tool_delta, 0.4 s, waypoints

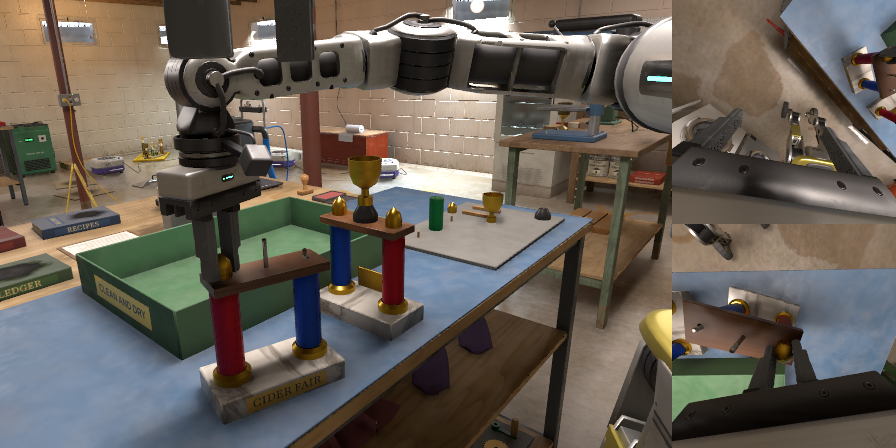R -140 215 533, 0 100 0, -51 0 -86, 23. L -34 -17 239, 0 100 0, 19 0 98, 110. Base. Camera 1245, -1 30 95, 100 3 0

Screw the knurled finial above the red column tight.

R501502500500500610496 L499499500 B500500500
